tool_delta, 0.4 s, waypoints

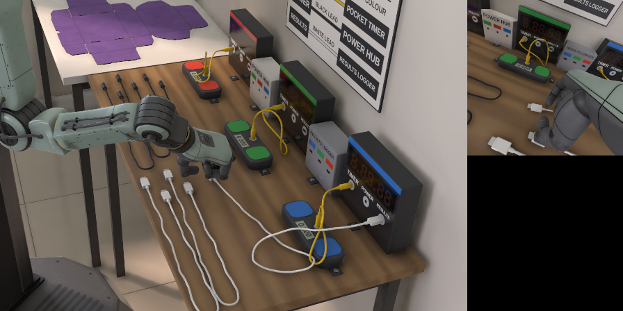R -31 888 1200, -9 96 28, 95 0 30, 13, tips 22 34 129, 23 79 130, 7 52 90, -13 48 80. Base. Camera 1702, 2 57 82, 100 -4 0

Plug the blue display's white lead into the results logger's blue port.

R500525542504501489499t500500500i500500500m500500500r500500500 B500500500
